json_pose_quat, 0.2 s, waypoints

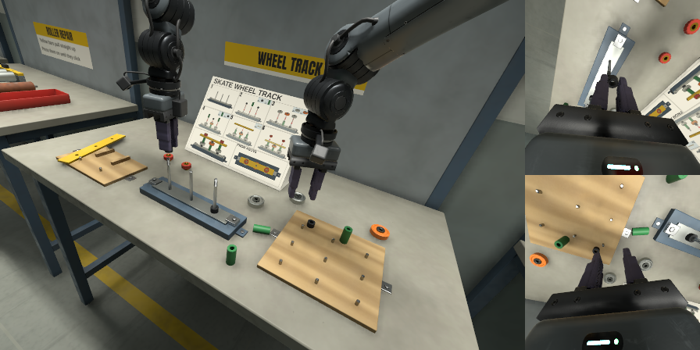R 352 -296 970, 0 0 -100, -44 90 0, 38. L 309 49 997, 0 -1 -100, 98 21 0, 19. Base. Camera -109 -365 1255, 82 30 -49, 41 -90 14
{"right": {"position": [0.352, -0.296, 0.970], "rotation": [0.000, 0.225, -0.974, -0.001], "gripper": 0.038}, "left": {"position": [0.309, 0.049, 0.997], "rotation": [0.004, 0.627, 0.779, -0.002], "gripper": 0.019}, "base": [0.000, 0.000, 0.000]}

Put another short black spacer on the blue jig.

{"right": {"position": [0.367, -0.344, 0.954], "rotation": [-0.001, 0.225, -0.974, 0.000]}, "left": {"position": [0.303, 0.046, 0.995], "rotation": [0.003, 0.634, 0.774, -0.002], "gripper": 0.000}}
